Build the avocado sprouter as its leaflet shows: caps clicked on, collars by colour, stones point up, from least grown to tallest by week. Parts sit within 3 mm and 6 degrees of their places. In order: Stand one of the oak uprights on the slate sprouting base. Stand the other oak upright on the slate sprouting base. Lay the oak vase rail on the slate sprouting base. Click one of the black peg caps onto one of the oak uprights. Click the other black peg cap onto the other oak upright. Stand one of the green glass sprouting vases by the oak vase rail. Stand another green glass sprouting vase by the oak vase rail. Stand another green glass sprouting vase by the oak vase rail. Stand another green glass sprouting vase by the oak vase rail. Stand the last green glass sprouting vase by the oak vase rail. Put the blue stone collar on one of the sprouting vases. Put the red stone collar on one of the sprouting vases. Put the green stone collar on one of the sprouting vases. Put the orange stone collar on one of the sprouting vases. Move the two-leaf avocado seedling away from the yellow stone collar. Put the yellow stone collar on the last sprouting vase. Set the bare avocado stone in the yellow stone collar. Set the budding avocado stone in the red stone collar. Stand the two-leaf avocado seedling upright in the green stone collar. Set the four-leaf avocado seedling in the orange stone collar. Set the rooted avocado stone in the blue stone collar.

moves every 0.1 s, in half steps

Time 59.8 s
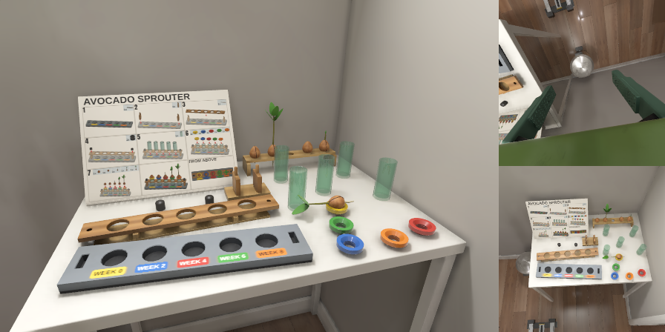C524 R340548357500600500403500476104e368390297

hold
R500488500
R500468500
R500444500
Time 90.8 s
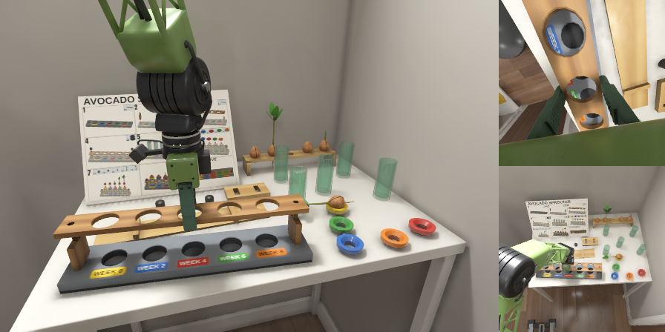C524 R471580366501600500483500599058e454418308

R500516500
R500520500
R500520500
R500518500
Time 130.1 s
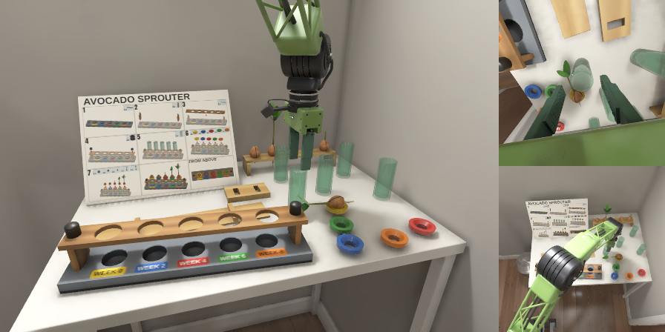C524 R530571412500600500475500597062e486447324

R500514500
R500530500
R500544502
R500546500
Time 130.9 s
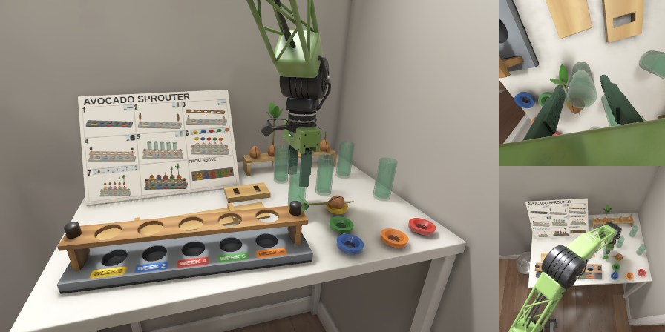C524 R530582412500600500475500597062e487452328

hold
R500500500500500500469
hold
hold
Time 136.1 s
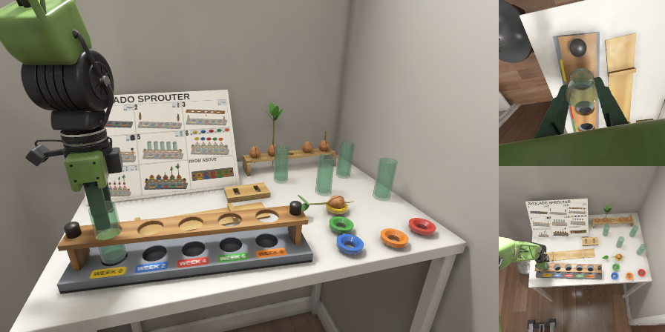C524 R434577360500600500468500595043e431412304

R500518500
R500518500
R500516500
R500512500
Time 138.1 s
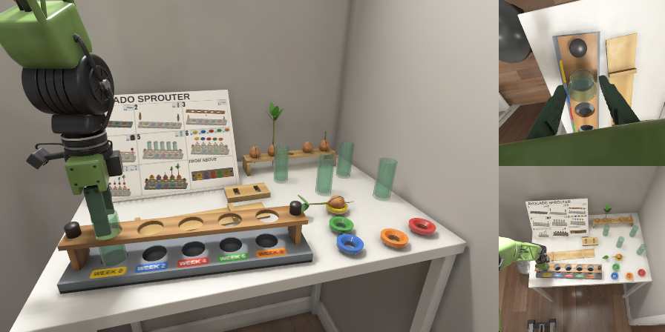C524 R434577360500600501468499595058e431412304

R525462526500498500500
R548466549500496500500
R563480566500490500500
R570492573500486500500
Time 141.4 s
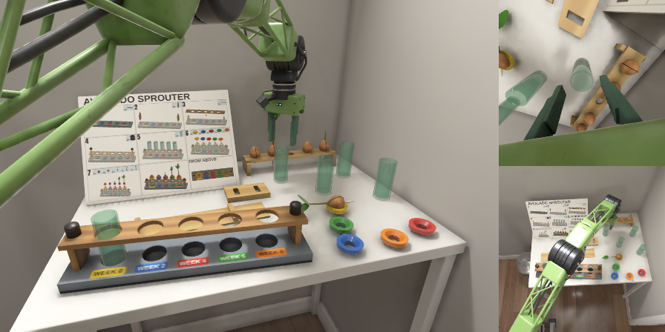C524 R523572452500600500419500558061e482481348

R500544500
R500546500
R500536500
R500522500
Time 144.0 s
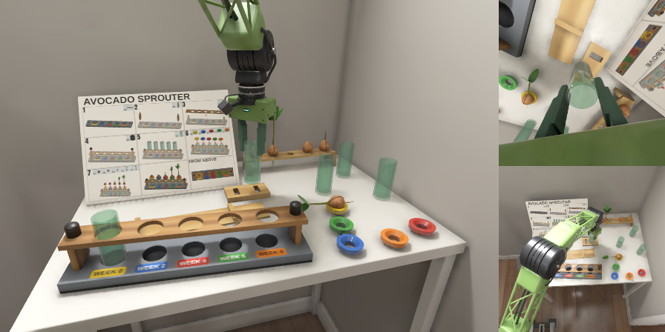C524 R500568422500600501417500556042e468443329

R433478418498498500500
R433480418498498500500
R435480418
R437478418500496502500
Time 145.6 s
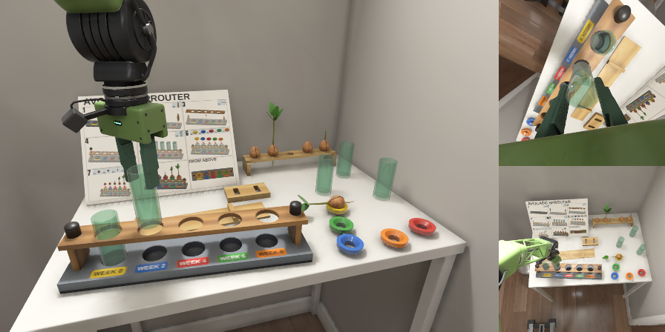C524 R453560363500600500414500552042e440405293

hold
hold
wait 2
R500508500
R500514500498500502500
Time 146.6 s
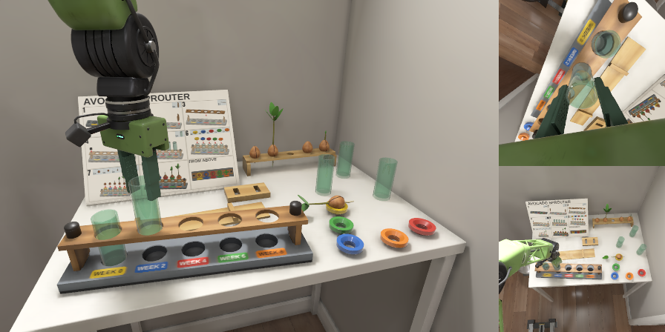C524 R453567363500600500414500552042e441408297

R500552502
R500550500
R500538500
R500526500
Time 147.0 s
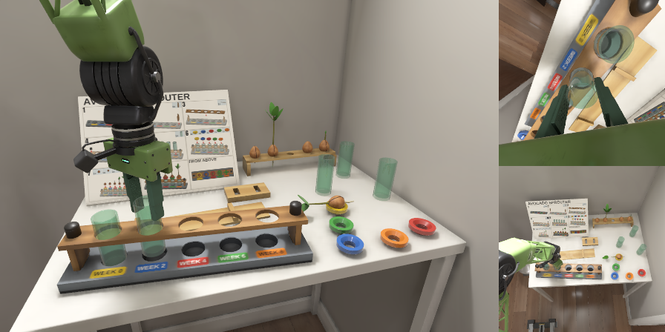C524 R453576363500600500414500552042e442413304

R500518500
R500518500
R500516500
R500516500
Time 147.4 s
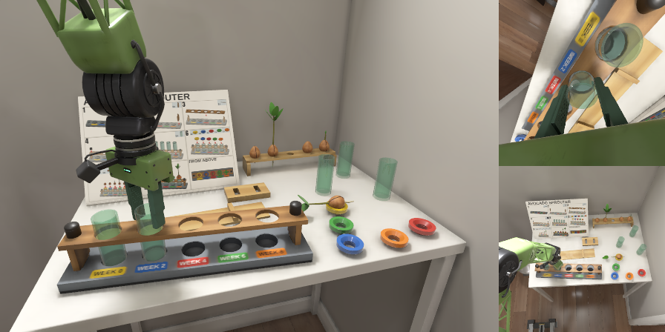C524 R453580363500600500414500552042e443416307

R500512500
R500506500
R500502500
R500504500
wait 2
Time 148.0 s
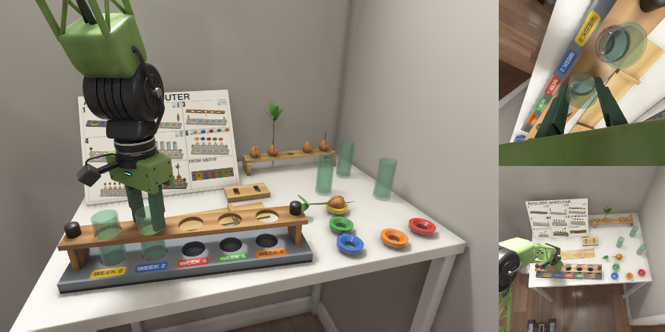C524 R453581363500600500414500552042e443417308

R500504500500500500516
hold
hold
hold
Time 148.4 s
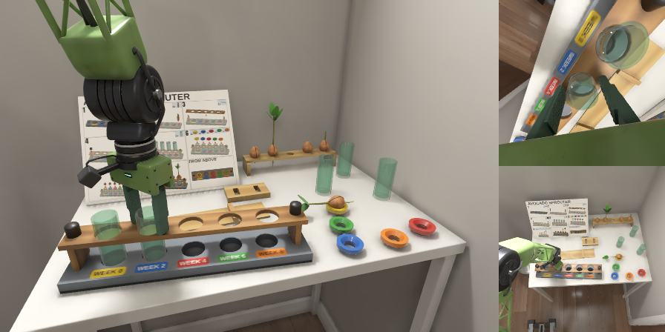C524 R453582363500600500414500552059e443417309

hold
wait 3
R500488500
R500474500
R500464500
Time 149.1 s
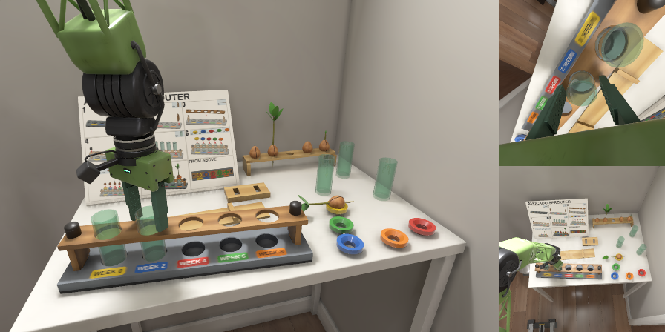C524 R453579363500600500414500552059e443415307

R500462500
R500454500
R500452500
R500468500
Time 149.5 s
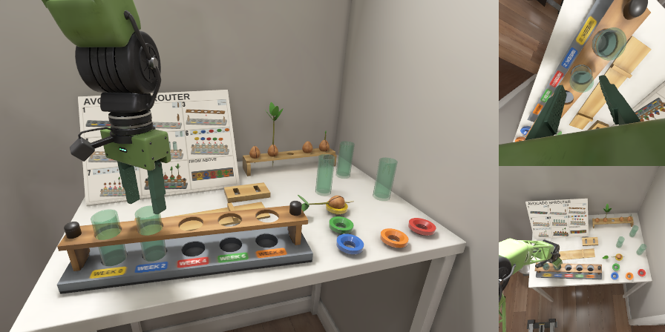C524 R453569363500600500414500552059e441410300

hold
hold
hold
B500500499
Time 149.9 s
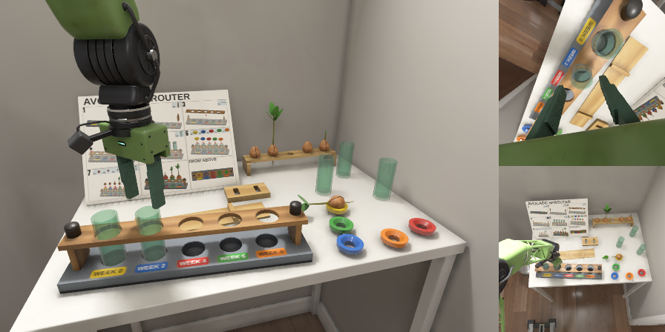C524 R453568363500600500414500552059e441409299

B505502490
B514507475
B523513457
B529517445
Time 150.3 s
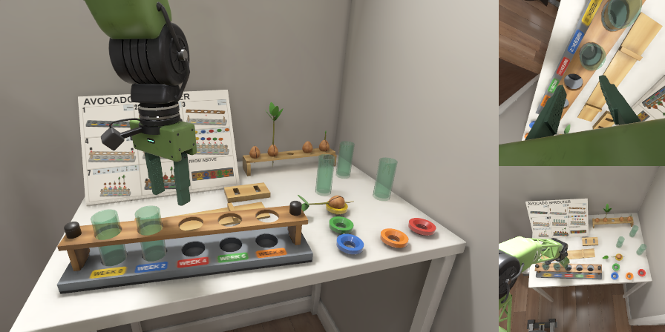C524 R467568367500600500419500559059e448409303

B532519438
B531520437
B527520443
B521517455
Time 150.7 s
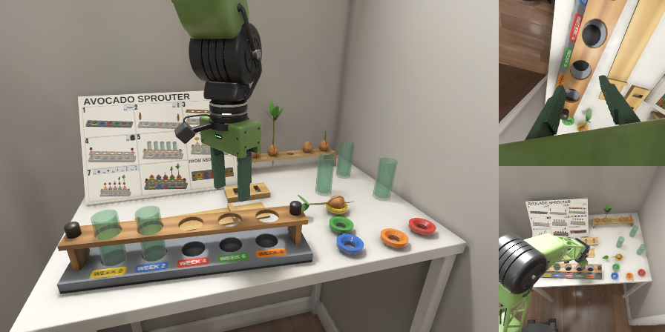C524 R493568370500600500431500573059e464409311

B513512472
B504505489
R498498498
hold
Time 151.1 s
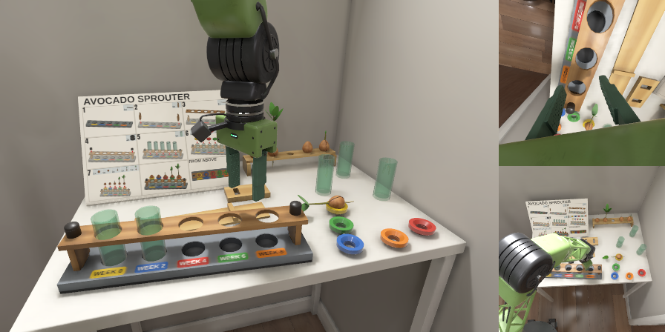C524 R498568370500600500434500575059e468409313

hold
hold
hold
R502500502
R514500516
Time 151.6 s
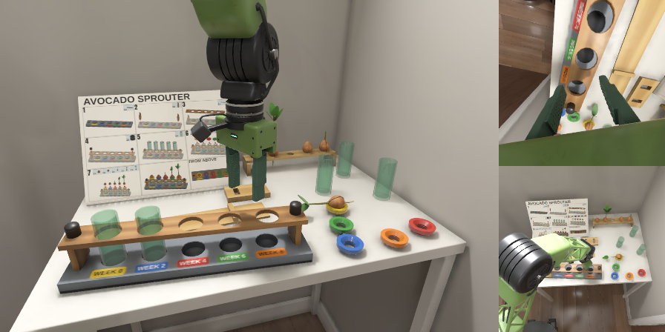C524 R498568370500600500434500575059e468409313

R531502535
R550506558
R564504574500498500500
R571504581
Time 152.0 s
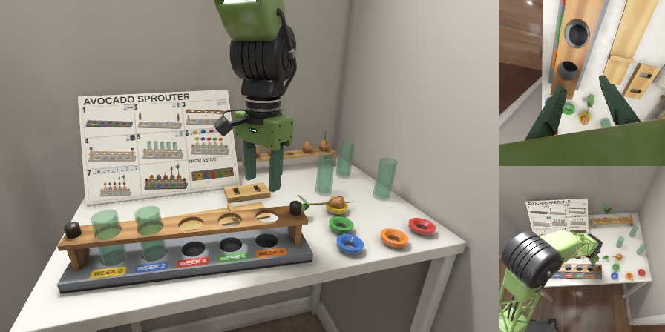C524 R508569382500600500433500575059e473415319

R573504583500498500503
R573506585
R573506585502498498500
R573506585502496498500
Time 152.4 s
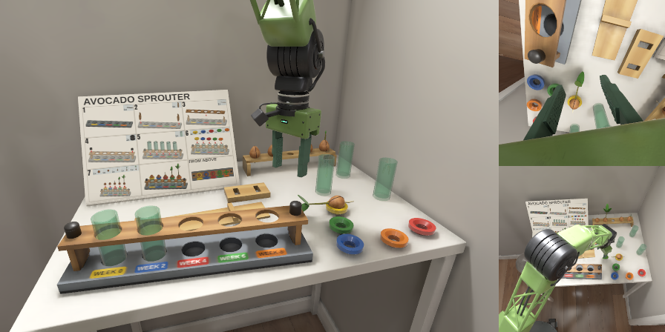C524 R524570400499600499432500574062e482426328

R573504583
R575506585
R573506583502498498500
R569506583
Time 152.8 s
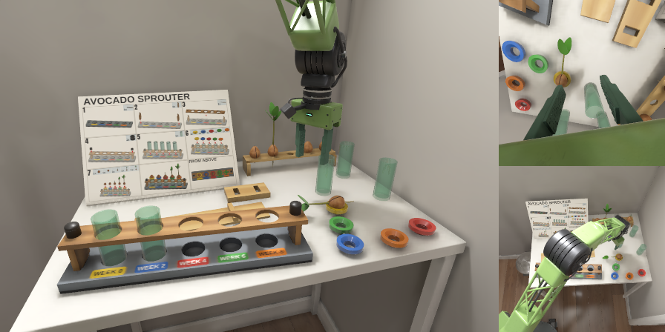C524 R540570418500600500431500572062e491440338

R566504576500498500500
R552504560
R537504540
R517500521502500498500
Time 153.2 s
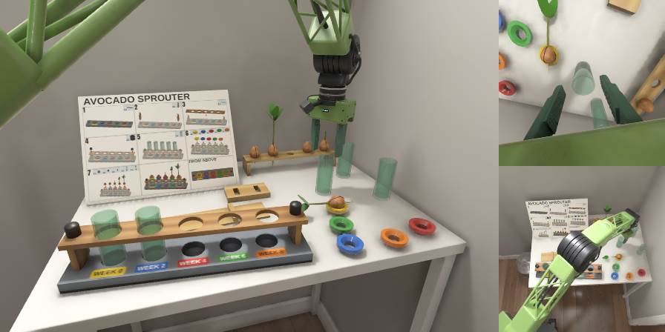C524 R551571431499600499430500572062e498453345

hold
R500500502
hold
hold
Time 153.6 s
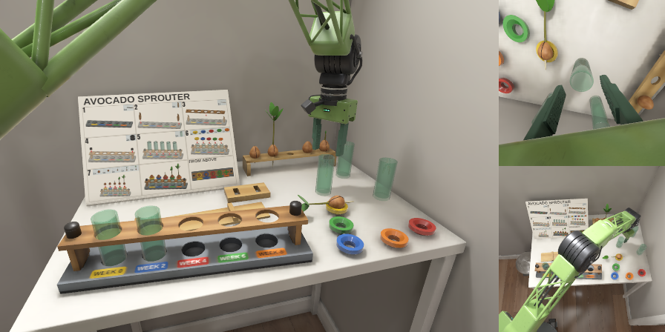C524 R552571432500600500430500572062e498454346

hold
R500498500
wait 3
R500514500
R502528500
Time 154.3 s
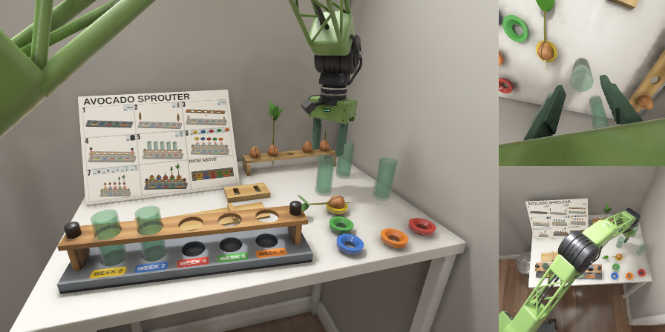C524 R552572432500600500430500572062e498454346

R502542500
R500546498
R498538500
R500524500
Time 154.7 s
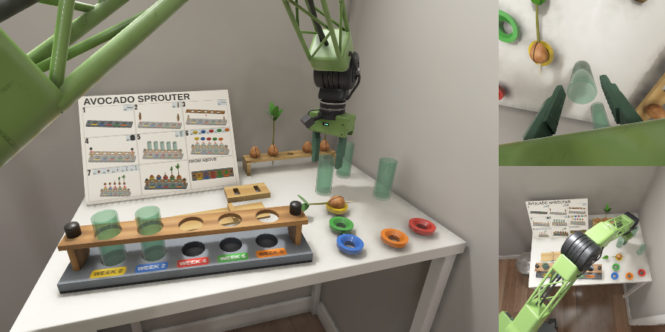C524 R552581432500600500430500572062e499459348

R500510500
hold
hold
R500498500500500500469
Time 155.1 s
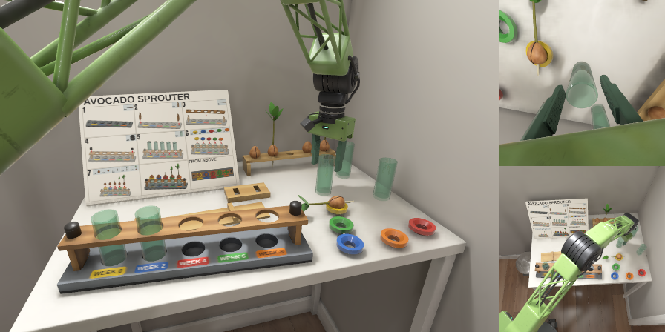C524 R552582432500600500430500572062e500459349

hold
R500500500
hold
hold
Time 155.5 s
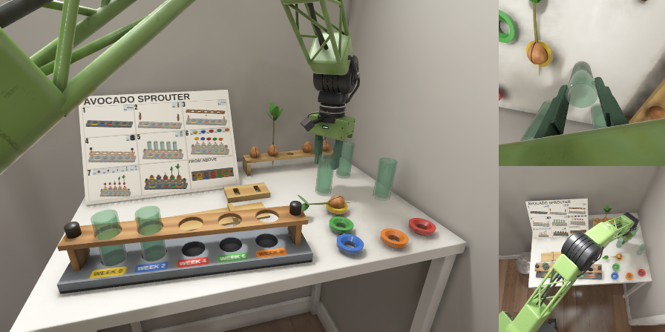C524 R552582432500600500430500572043e500459349

hold
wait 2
R500490500
R497478495
R475470478
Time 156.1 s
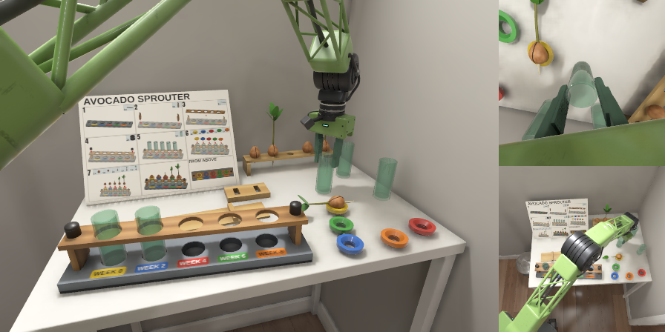C524 R552581432500600500430500572043e499458348

R451468461
R433468446500498500500
R422468436
R417468432498498500500
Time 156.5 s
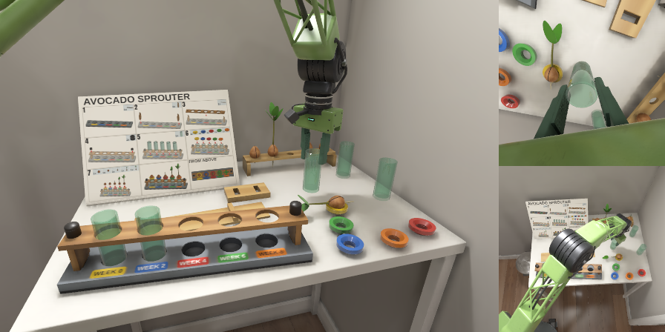C524 R539574421500600501430500571043e491443340

R415468431498496500500
R417470430
R419468430500498502500
R417468432500498502500
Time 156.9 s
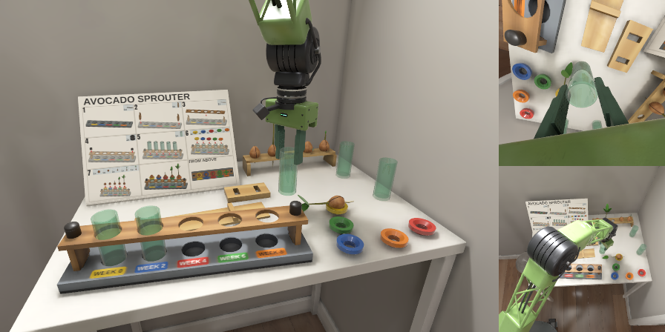C524 R521567406501600501428500570043e479427330

R417468432498496502500
R417468432
R417468432
R417468432500496500500
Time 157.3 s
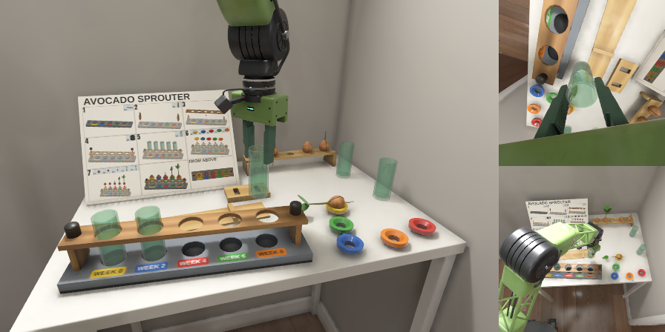C524 R502561391500600500427500568043e467414319

R419468432
R417470432
R417474432498498502500
R417486434498496502500
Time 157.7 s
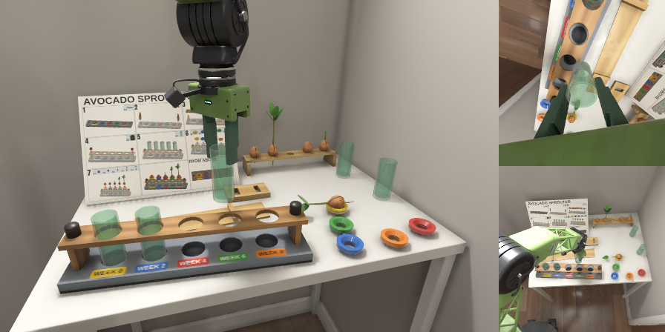C524 R484554376501600500425500567043e455403307

R422500436
R446520456
R469532475
R489528490
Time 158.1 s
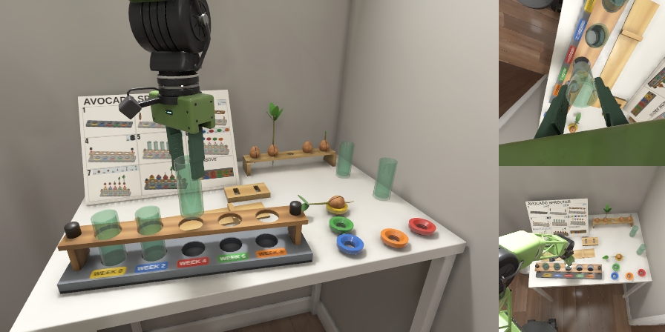C524 R472558366500600500425500566043e450400304

R496510497
hold
hold
hold
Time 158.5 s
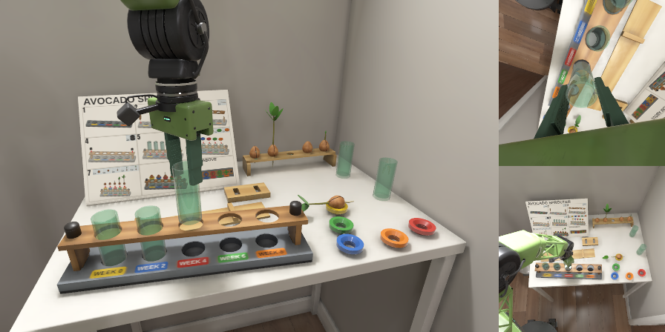C524 R471559366500600500425500566043e450400305

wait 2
R500506500
R500514500
R500518500
R500518500
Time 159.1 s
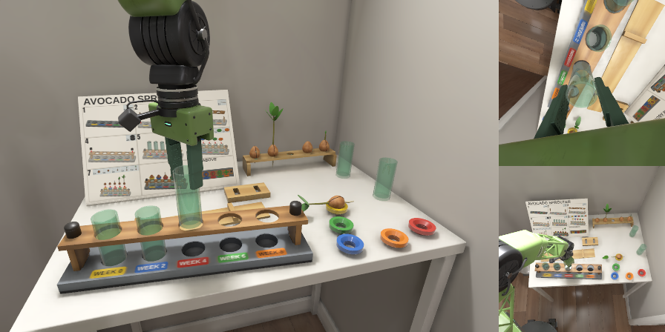C524 R471562366500600500425500566043e451402307

R500528500
R500542500
R500552500
R500552500
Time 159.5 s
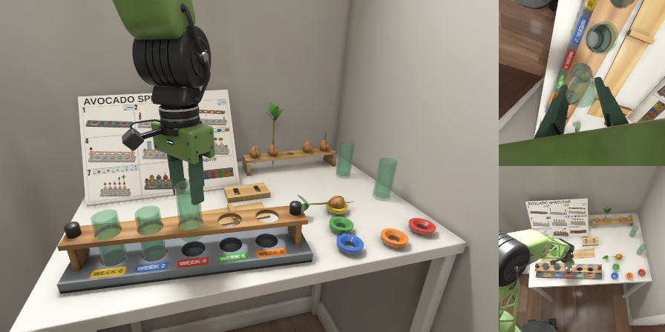C524 R471571366500600500425500566043e453406314

R500538500
R500526498
R500518498
R500518500
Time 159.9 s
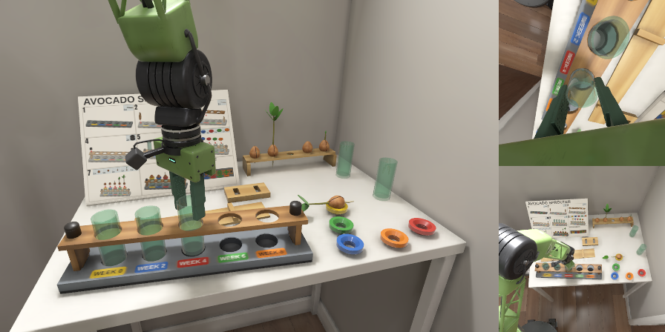C524 R471577366500600500425500566043e455410319

R500518500
R500516500
R500510500
R500506500
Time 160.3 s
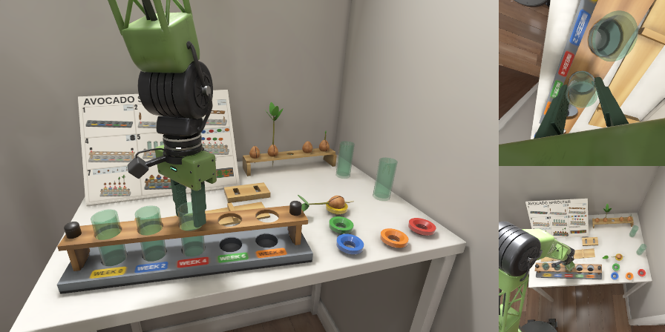C524 R471581366500600500425500566043e456412322

hold
hold
hold
R500504502500500500515
hold
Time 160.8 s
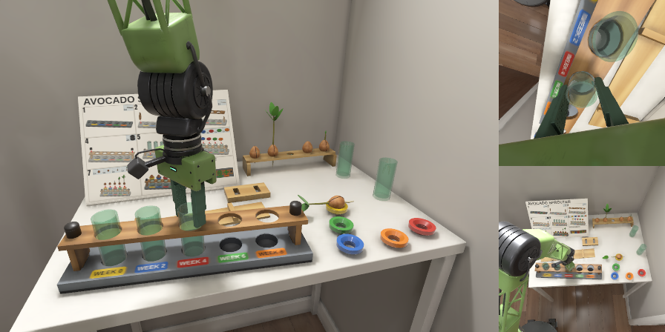C524 R471581366500600500425500566044e456412322

hold
hold
hold
hold
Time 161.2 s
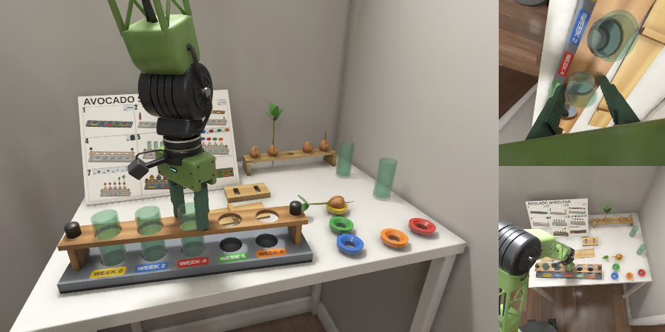C524 R471581366500600500425500566058e456412322

R500488498
R500474498
R500464500
R503462505
